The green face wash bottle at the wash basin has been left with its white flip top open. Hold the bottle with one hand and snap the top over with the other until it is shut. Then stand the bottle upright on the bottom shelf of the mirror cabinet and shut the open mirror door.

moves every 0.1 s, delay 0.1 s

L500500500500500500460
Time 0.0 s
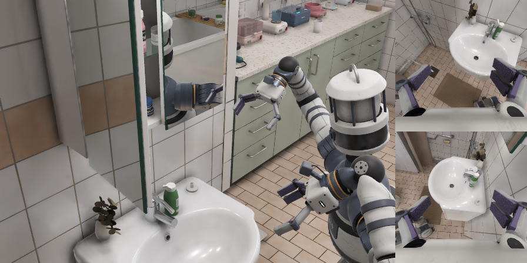C530 R544678575443560444424486563120e607692642 L548676457428567519527501596120e599679394

L494501506501500502460
L485503515501501504460
L475506525502501507460
L468508532503501509460
L466510536504502510478
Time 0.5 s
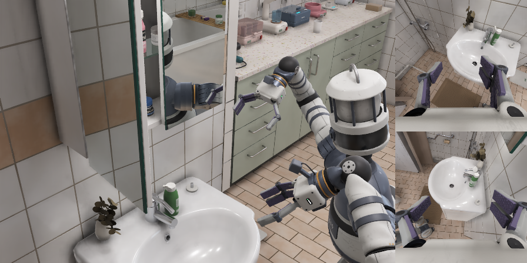C530 R544678575443560444424486563120e607692642 L540678465424561521527501596080e595677395

L466512537504502511500
L466514538504502511500
L468516539504502510500
L470518538504502510500e465507521
L471521538504502510500
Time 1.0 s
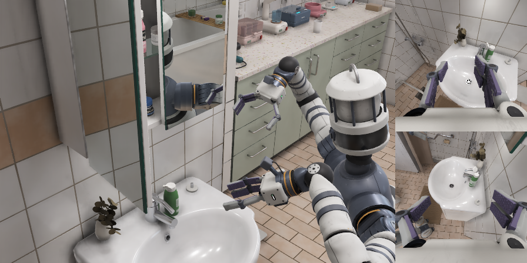C530 R544678575442560445424486564120e607692642 L521686485415546526529501596058e580675404

L473523538504502510500
L475525539504502510500
L478527538504502510500
L481530537504502510500
L483531537504502510500
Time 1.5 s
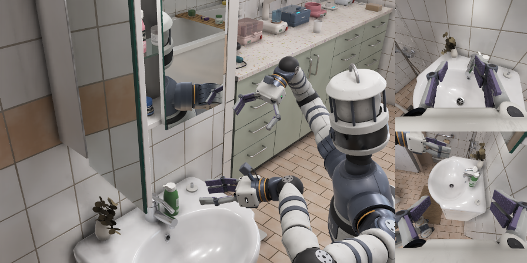C530 R544678575442560445424486564120e607692642 L506701508409527531532500595058e557685423

L484533537504502510500
L486534537504502511500
L489535537504502511500
L491532535504502511500
L493531533504502511500
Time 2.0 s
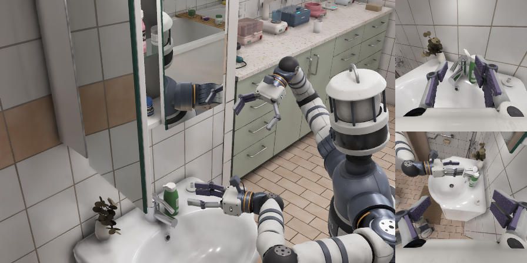C530 R544678575443560445424486564120e607692642 L498718528406507534534499594058e547702442

L496526527503502510500
L498519520502502507500
L499511512501501504500
hold
hold
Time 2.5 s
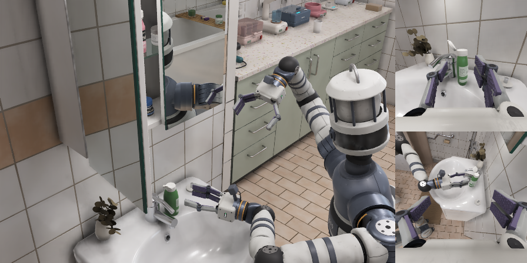C530 R544678575443560444424486563120e607692642 L497727537407495536536500593058e546712451

hold
hold
R500500500500500500460 L490505504
R500500500500500500460 L481509508
R500500500500500500460 L476510510
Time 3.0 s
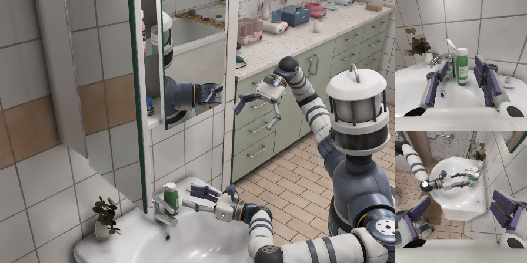C530 R544678575443560444424486563120e607692642 L494728538407495536536500593058e546712452

R500500500 L475508510
L476505510500501500500
R500500500500500500460 L478503509
R500500500500500500460 L481502507
R500500500500500500460 L485502505
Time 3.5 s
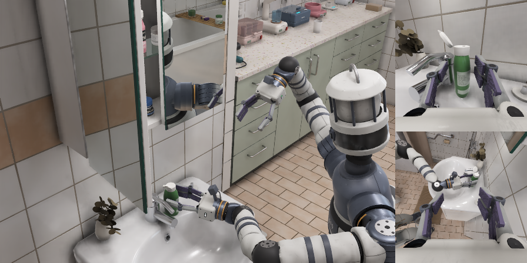C530 R544678575442560445424486564072e607692642 L481731543407495536536500593058e546714459

R500500500500500500460 L492501503
R500500500500500500460
hold
hold
L500500500500500500460
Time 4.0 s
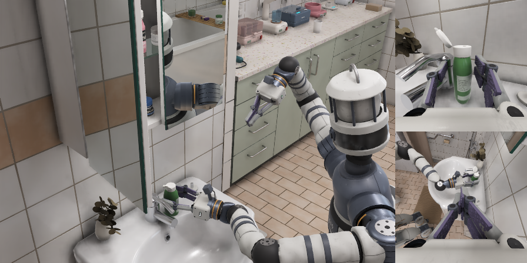C530 R544678575442560445424486564000e607692642 L478732544407495536537500593058e546714461

L500500500500500500460
L500500500500500500460
hold
hold
L500500500500500500460
L500500500500500500490
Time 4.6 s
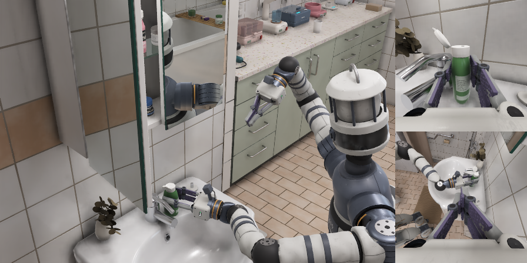C530 R544678575442560445424486564000e607692642 L478732544407495536536500593036e546714461

L500500500501500500490
R499500498 L501498500501500500490
R495500488500498499500 L505489499500500500500
R490500476501496498500 L511478496
R486500467502495497500 L522477490
R483500462502495497500 L534480485500501500500
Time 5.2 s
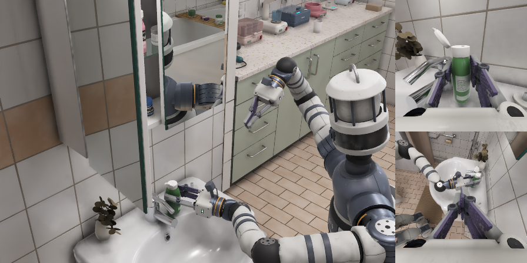C530 R541678568446562443421487560000e600686640 L482726543407495537537500593036e545710456

R483500461501495497500 L539483480500505501500
R483500461501494497500 L538486476501509501500
R483500460501494497500 L531489474501513501500
R483500460501495498500 L524491475500516501500
R482500460501495498500 L520491476500518501500
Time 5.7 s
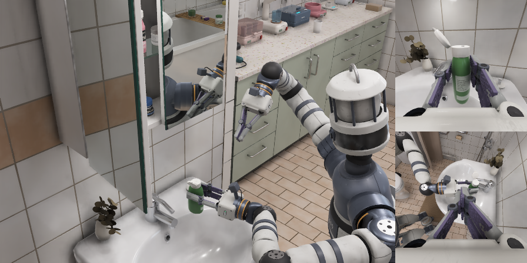C530 R532678549456567440415490552000e586676632 L499719532412495548548500588036e548706439

R482500461501494497500 L519491477500518500500
R483500461501494497500 L518491477500518500500
R483500461501495498500 L518492477501518500500
R482500460501495498500 L519491476501519500500
R483500462501495498500 L519492477500518501500
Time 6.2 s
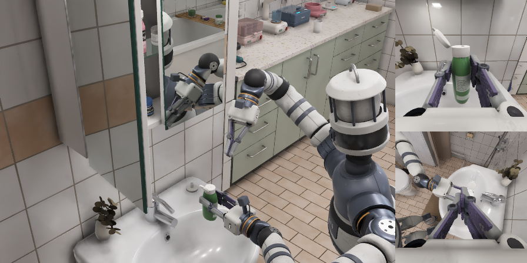C530 R523678527467572439409494542000e570667616 L510715520433495574574499567036e562702413

R487500471501496499500 L514495482500514501500
R491500481500497499500 L510497488500509500500
R493499485500498499500 L508497490500507500500
R493499485500498500500 L509496493500508501500
R493500483500498500500 L507497491500508500500
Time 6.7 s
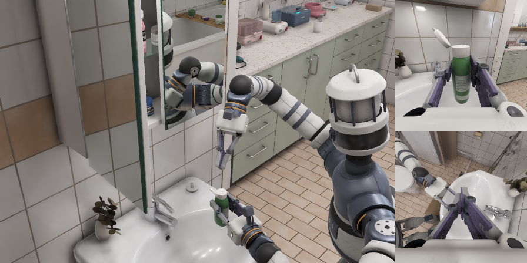C530 R516678511475574438406497535000e560664599 L518712510453495588588500547036e578713400

R491500479501498499500 L507498487500508500500e519553504
R488500474501497498500 L509497483500509500500e519547506
R488500473501496498500 L509496484501509500500e514528504
R490500477501497499500 L509495488501509501500e508512502
R494500486500498499500 L507496494501506501500e503505501
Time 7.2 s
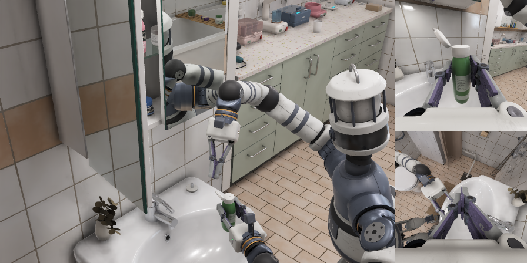C530 R511678500481576438404500529000e556664586 L522711503467496594594499533036e586730401

R497500494 L503497498501503500500e501502500
R499500499 Le499501501
hold
hold
R496511499500501501500 L500500500
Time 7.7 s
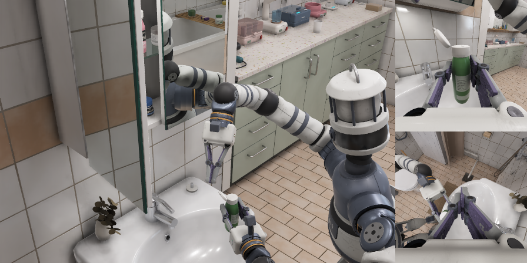C530 R509678496483576438404501527000e555664581 L524709502473495596596499527036e586731401

R493522499
R496528500
R503526502
R514515504
R523502506
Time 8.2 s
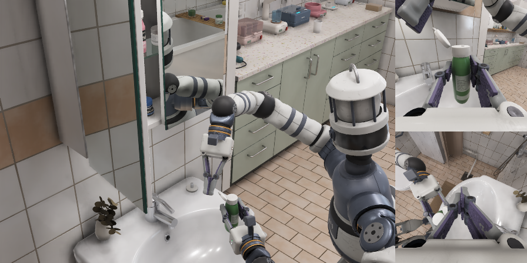C530 R509690496482576438404500528000e553668587 L524709502473495596596499527036e586731401

R526494506501500500500
R525492506501500500500
R525495505
R523499505
R516504504
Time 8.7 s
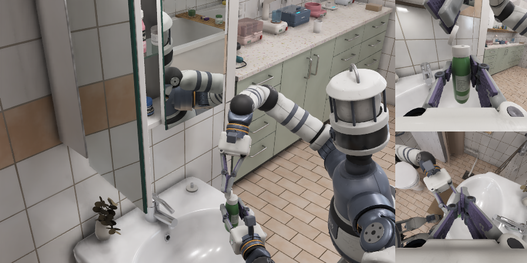C530 R521688499481576438404499529000e557665594 L524709502473495596596499527036e586731401

R508507502
R503508501
R501508500
hold
hold
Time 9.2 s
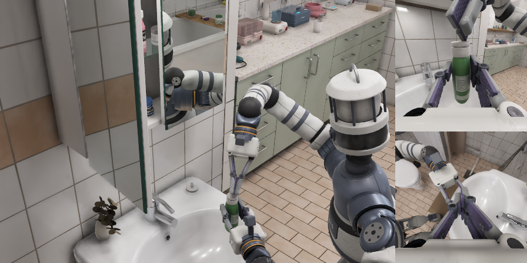C530 R526691500481576438404499529000e558666597 L524710502473495596596499527036e586731401

hold
R500491500500499499500
R501480503 L499497500
R506476517 L494487502500496500500e494484496
R510480532 L487476504500492500500e489466492
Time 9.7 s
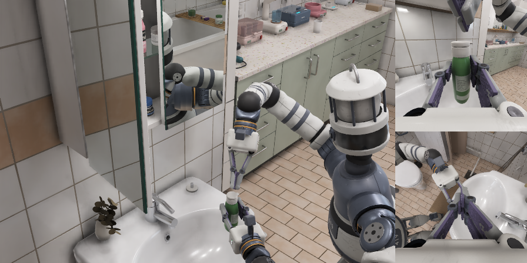C530 R526685502482577438404500528000e559665596 L523709502472495596596499528036e586731401

R511486537 L484469505500490500500e487456492
R509493533 L483469503500490500500
R509496530 L483469502500490500500
R507496525 L486472502500491500500
R506497519 L489476502500493500500
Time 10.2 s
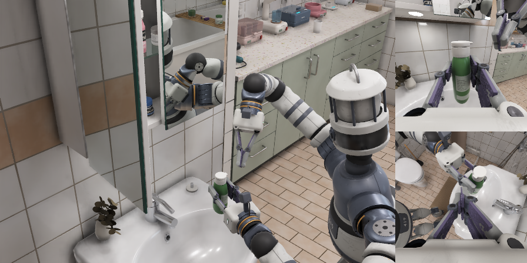C530 R531680519482576438404500528000e566666610 L515692505456494590590500544036e579709399

R505498516 L489478500500493500500
R505498516 L488479500500493500500
R505497517 L486475500499491500500
R505497517e505506509 L480465502499488500500e504443520
R504498514 L475455503499485500500e505442527
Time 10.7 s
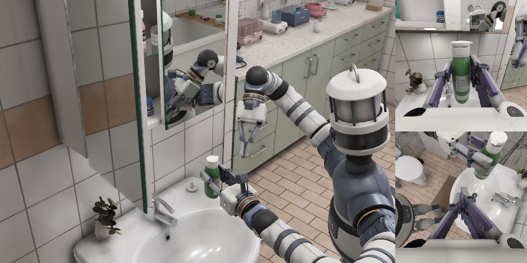C530 R534678529482576438404500528000e570668616 L508679506444494583583500556036e579680402

R502500508 L473452505500484500500e507443532
R501499503 L474449505500484500500e510446537
L474450505500483500500e511452540
L474450505500483501500e509460541
L473452507500485501500e502471539
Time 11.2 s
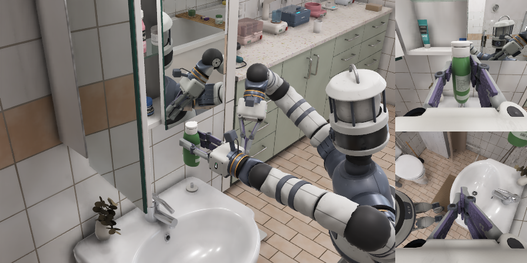C530 R535678532482577438404500528000e571669618 L492651509422495562562500579036e583649423

L471456509500486500500e496480539
L470463512500488500500e492485542
L471470513500490501500e492489542
L478479511501493501500e493494534
L485487508501495501500e495497525
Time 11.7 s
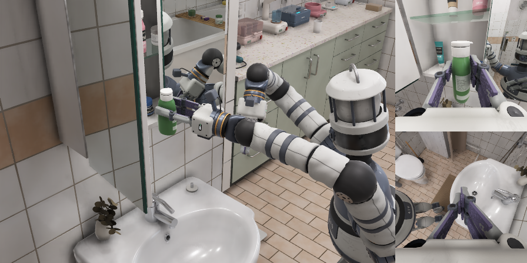C530 R535678532482577438404500528000e571669618 L478633514411495546546501589036e581641442

L492494504e497499512
Le498500503
L500500500
hold
L497500501
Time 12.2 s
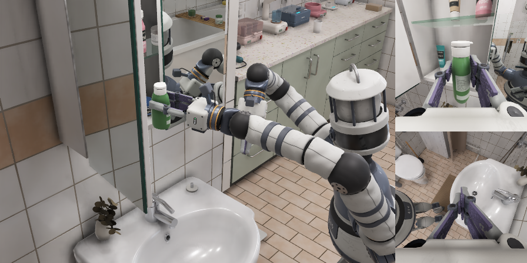C530 R535678532482577438404500528000e572669618 L475631515410494543543500590036e580640448

L489503503
L479505505500501500500
L471506507500501499500
L469506509
L472504511
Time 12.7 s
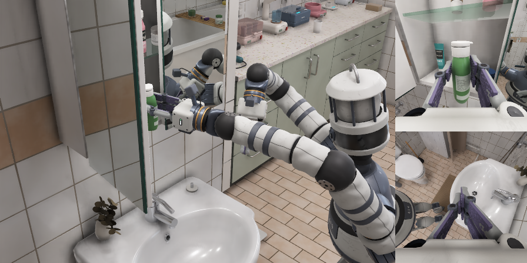C530 R535678532482577438404500528000e572669618 L465633517411496544544500590036e575643455

L474503511
L478501510
L482499509
L485499508
L489499508
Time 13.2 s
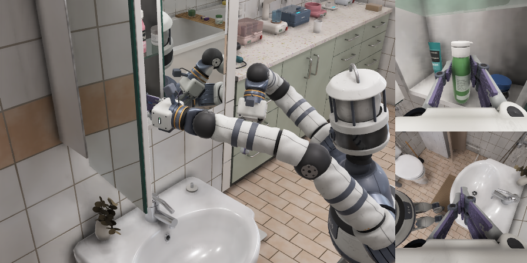C530 R535678532482577438404500528000e572669618 L452635523411496544545500590036e566652477

L495499506
hold
hold
hold
L499501500
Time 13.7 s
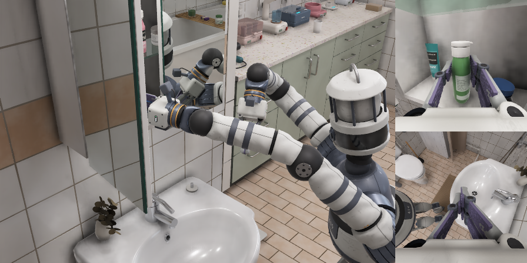C530 R535678532482577438404500528000e572669618 L451635524410495544544500590036e565655480

L500503500
L500504500
L500505499
L500506499
L500500500
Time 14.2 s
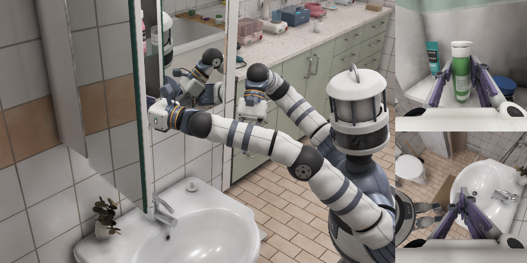C530 R535678532482577438404500528000e572669618 L451636524410494544544500590036e565655479

hold
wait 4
L500500500500500500517
hold
hold
hold
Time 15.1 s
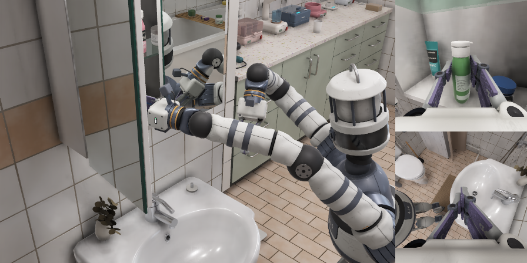C530 R535678532482577438404500528000e572669618 L451636524410495544544500590036e565655479

hold
hold
L501500499
L509501493
L520501488
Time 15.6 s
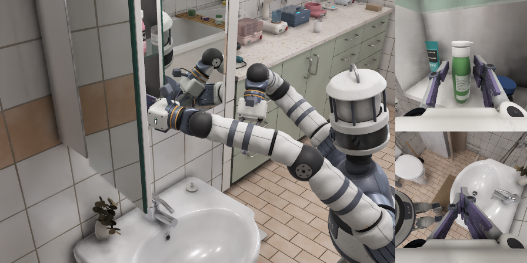C530 R535678532482577438404500528000e572669618 L451636524410495544544500590053e565654479

L531498487
L535496486
L534497481
L532500476499502500500
L529504466499503499500
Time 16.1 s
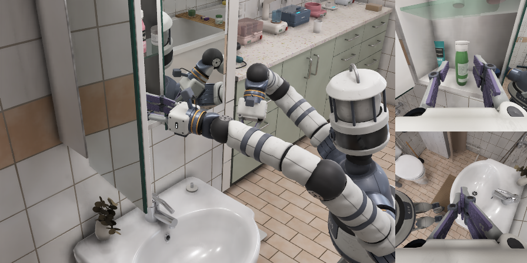C530 R535678532482576438404500528000e572669619 L467636515410495544544500590053e572647444

L525508458500503498500e525498455
L523509454500504498500
L522509453499504498500
L521510452499503498500e524515456
L521510451499503498500e520526453
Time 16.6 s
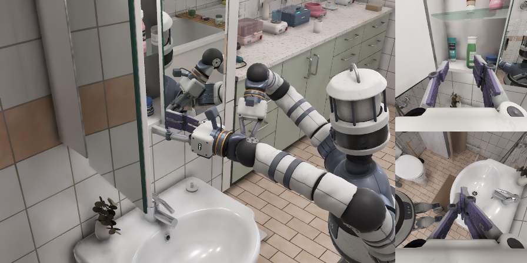C530 R535678532482576438404500528000e572669619 L480638494413496548548501587053e583648425

L520510451499503498500e520531456
L519509451499503498500e518535461
L515509452499503498500e512542465
L508510449e505548470
L499510447e502541479
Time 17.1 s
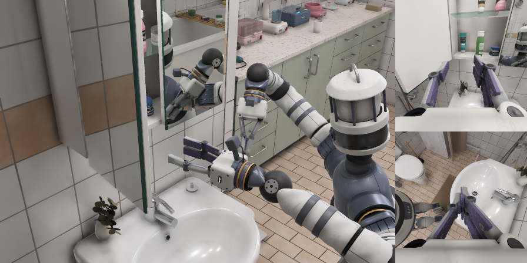C530 R535678532482576438404500528000e572669619 L492643468415498553553501585053e593666401

L492510446
L485509449500499499500
L479508451500498499500
L474507453500497499500
L471507455500496500500
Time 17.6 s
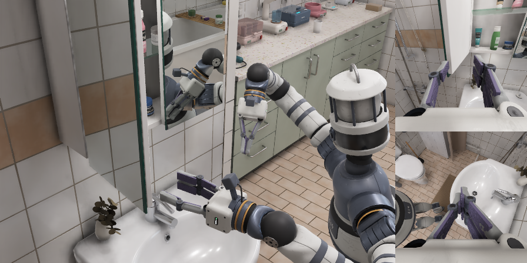C530 R535678532482577438404500528000e572669619 L487647440415500552552500585053e592681395

L469507456500495500500
L467507459500495500500
L464506477500496500500
L461505499500496500500
L467503521
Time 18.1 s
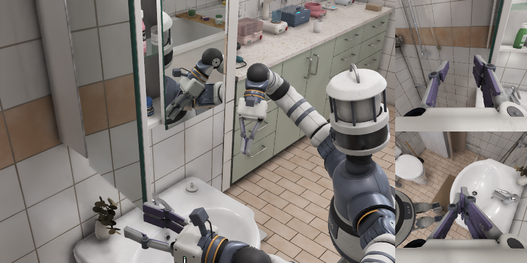C530 R535678532482577438404500528000e572669619 L470650419412500548548500588053e580682401

L479501536
L500500539
L518499538500500501500
L528500537500502500500
L530500541499503500500
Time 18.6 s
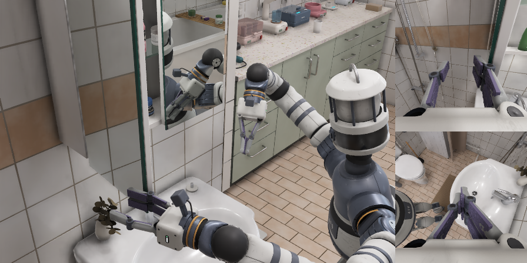C530 R535678532482577438404500528000e572669618 L464651435411499546546500589053e577679404

L529500543499504500500
L527501545500505500500
L523501549500505499500
L518500552499504499500
L511500548499504500500e502471516
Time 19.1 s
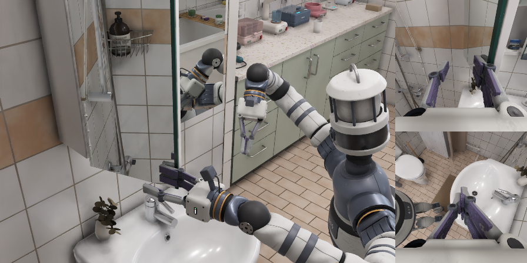C530 R535678532482577438404500528000e571669618 L479651461415500552552500585053e587668403

L507500543500504500500e498475518
L503502542500503499500e489487516
L500501545500503499500
L495501547500504500500
L490500544500504501500
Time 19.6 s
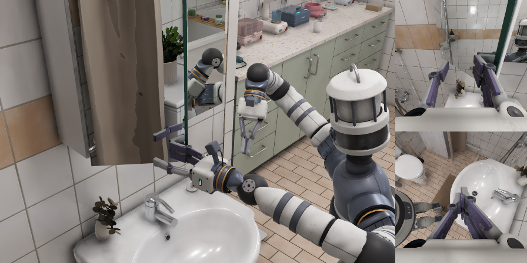C530 R535678532482577438404500528000e572669618 L481651483417500556556500583053e582662410

L487500540500503500500
L486500535501502500500
L486499529501502501500
L486499522500502501500
L488499517
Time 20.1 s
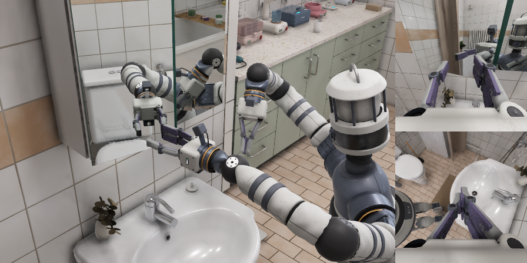C530 R535678532482577438404500528000e572669618 L474651505421500561561500579053e567662425

L489500514500501500500
L490500512
L491499510500501500500
L493499507
L496499503
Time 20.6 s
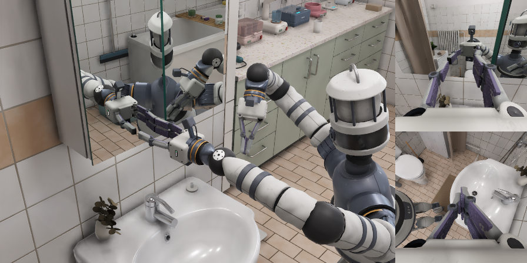C530 R535678532482577438404500528000e571669618 L469652512422500563563500578053e565660432

hold
hold
hold
R500500500500500500540 L508503492500500500540
R500500500500500500540 L517507483500500500540
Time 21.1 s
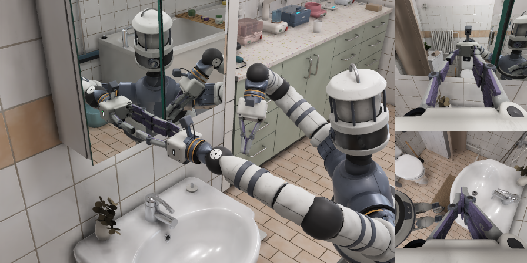C530 R535678532482577438404500528000e572669618 L468651513422500563563500578053e564659434

R500500499500500500540 L526509474501500500540
R500500500500500500540 L531511471501500500540
R500500500500500500540 L530512472500501500540
R500500500500500500540 L525511476499501500535
R500500500500500500540 L519508481
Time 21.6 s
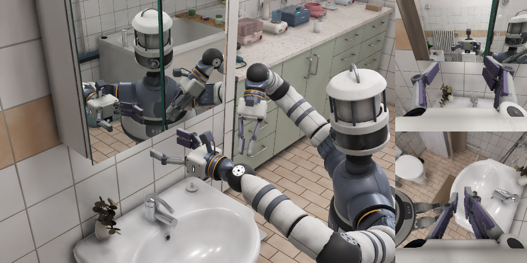C530 R535678532482576438404500528025e572669619 L481656500422499563563500578093e571669415

R500500500500500500540 L514506487
R500500500500500500540 L507503494
R500500500500500500540 L502502498
R500500500500500500525 L500501500
hold
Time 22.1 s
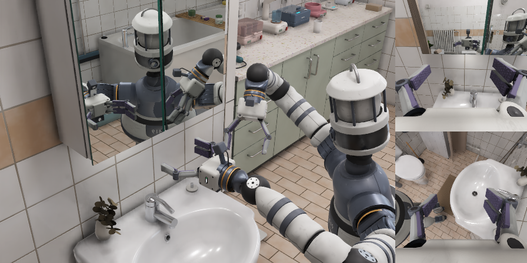C530 R535678532482576438404500528106e572669619 L488659494422500563563501578120e577671408

hold
hold
hold
hold
hold
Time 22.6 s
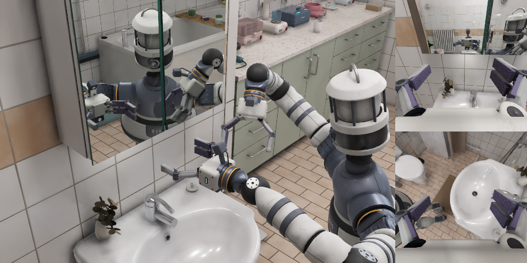C530 R535678532482576438404500528120e572669619 L488659494422500563563501578120e577671408

hold
hold
hold
hold
hold
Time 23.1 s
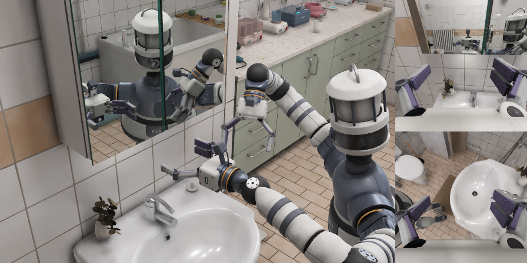C530 R535678532482576438404500528120e572669619 L488659494422500563563501578120e577671408

hold
hold
hold
hold
hold
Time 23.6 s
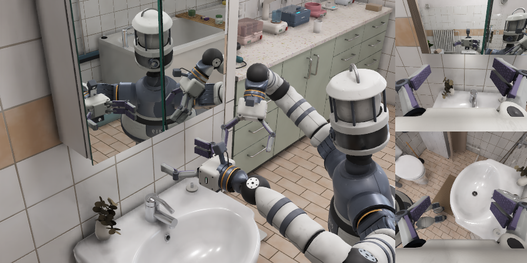C530 R535678532482576438404500528120e572669619 L488659494422500563563501578120e577671408

done
